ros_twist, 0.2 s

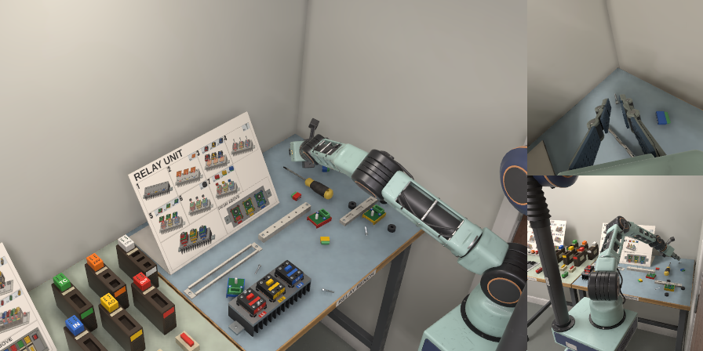R 837 -100 61, 67 -38 -64, -50 -87 0, 22. Base. Camera -357 1046 1382, 58 -49 -65, -62 -78 4

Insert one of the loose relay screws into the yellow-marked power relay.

twist: {linear: {x: 0.027, y: -0.013, z: -0.040}, angular: {x: 0.00, y: 0.00, z: 0.04}}
gripper: {position: 0.022}
cmd_vel: {linear: {x: 0.000, y: 0.000}, angular: {z: 0.00}}
